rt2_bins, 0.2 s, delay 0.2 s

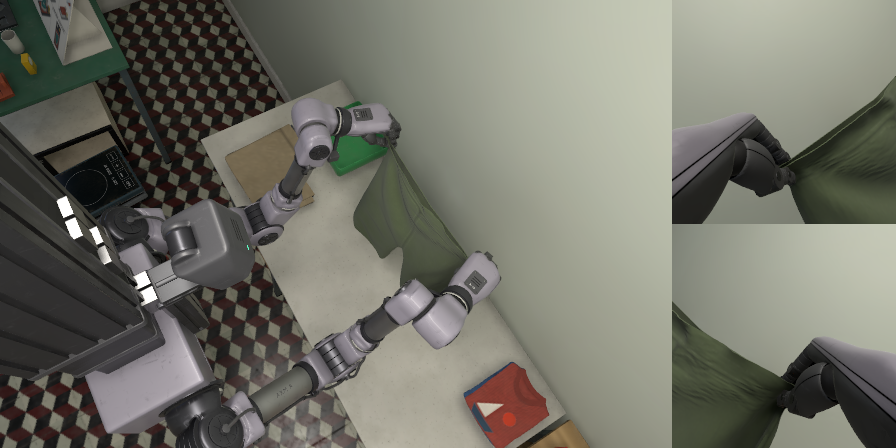R 672 -175 588, 49 22 -85, 82 22 53, 0, tips 10 43 124, 21 50 126, 5 54 127, -11 47 121, -28 48 109. L 674 168 587, 49 -22 -84, -82 23 -53, 0, tips 15 -38 125, 21 -51 126, 5 -51 127, -11 -47 122, -28 -48 109. Base. Camera 192 -295 1641, 23 30 -93, 87 -49 6

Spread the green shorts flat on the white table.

0 154 128 122 129 125 129 254 128 128 128 128 128 128 128 128 128 128 128 128 128 128 128 155 128 122 127 125 129 255 128 128 128 128 128 128 128 128 128 128 128 128 128 128 128 128 128 128
